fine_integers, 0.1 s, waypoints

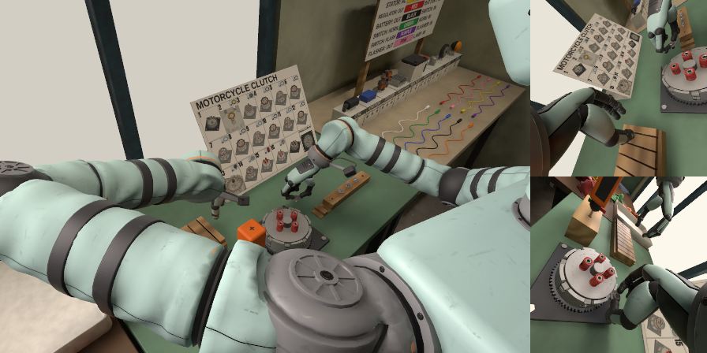R 473 -47 95, -2 0 -100, 20 98 -1, 6, tips 15 26 90, 15 51 91, 5 37 56. L 470 169 151, 0 0 -100, -89 46 0, 28, tips 13 -19 104, 20 -59 106, 6 -59 105. Base. Camera -42 341 709, 66 -37 -65, -45 -89 6
47267,-4743,9513,-3111,-31072,73,562,1499,2602,9008,1498,5140,9103,520,3707,5627,47024,16905,15095,-16295,26815,-18,2773,1272,-1903,10423,2041,-5926,10556,556,-5947,10529,0,0,0

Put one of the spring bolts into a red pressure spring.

45752,668,10681,-894,-31142,13,304,1506,2788,8918,1493,4955,9121,520,3716,5656,46995,16889,15113,-16330,26825,-27,2854,1290,-1847,10422,2043,-5921,10558,558,-5961,10535,-4,14,-5
